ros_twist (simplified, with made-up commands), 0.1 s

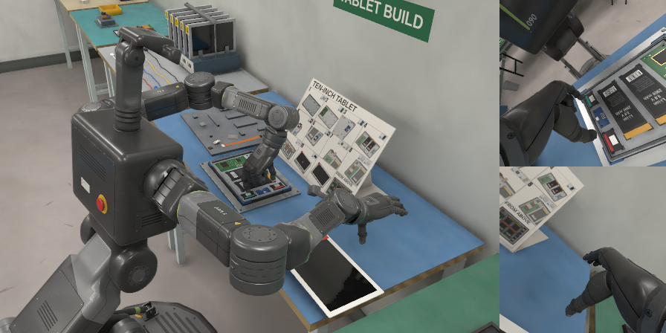R 475 -480 105, 41 -8 -91, 91 -4 42, 96, tips 15 -12 123, 21 106 124, 4 106 125, -13 107 122, -28 104 102. L 401 -109 64, 20 -4 -98, 96 -19 20, 48, tips 15 -3 125, 15 -90 126, 6 -44 74, -10 -40 66, -22 -38 59. Base. Camera -371 -975 878, 54 64 -55, 77 -64 1

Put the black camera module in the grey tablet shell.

right_twist: {linear: {x: 0.000, y: 0.000, z: 0.000}, angular: {x: 0.00, y: 0.00, z: 0.00}}
right_gripper: {position: 0.096}
right_thumb: {thumb_x: 0.000, thumb_y: 0.000, thumb_z: 0.000}
right_index: {index_x: 0.000, index_y: 0.000, index_z: 0.000}
right_middle: {middle_x: 0.000, middle_y: 0.000, middle_z: 0.000}
right_ring: {ring_x: 0.000, ring_y: 0.000, ring_z: 0.000}
right_little: {little_x: 0.000, little_y: 0.000, little_z: 0.000}
left_twist: {linear: {x: 0.000, y: 0.000, z: 0.000}, angular: {x: 0.00, y: 0.00, z: 0.00}}
left_gripper: {position: 0.049}
left_thumb: {thumb_x: 0.000, thumb_y: 0.000, thumb_z: 0.000}
left_index: {index_x: 0.000, index_y: 0.000, index_z: 0.000}
left_middle: {middle_x: 0.000, middle_y: 0.000, middle_z: 0.000}
left_ring: {ring_x: 0.000, ring_y: 0.000, ring_z: 0.000}
left_little: {little_x: 0.000, little_y: 0.000, little_z: 0.000}
cmd_vel: {linear: {x: 0.000, y: 0.000}, angular: {z: 0.00}}
